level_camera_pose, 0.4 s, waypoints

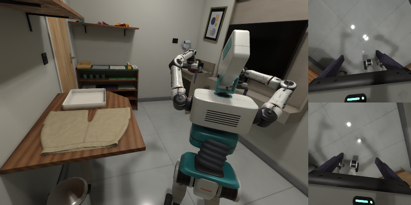R 716 456 1129, 0 100 0, 96 0 -29, 128. L 341 364 1324, 0 100 0, 96 0 -29, 128. Base. Camera 611, 3 42 91, 100 -7 0
R679614532500600500596500471128 L585591581500600500596500471128 B500500500

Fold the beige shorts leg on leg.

B627516643
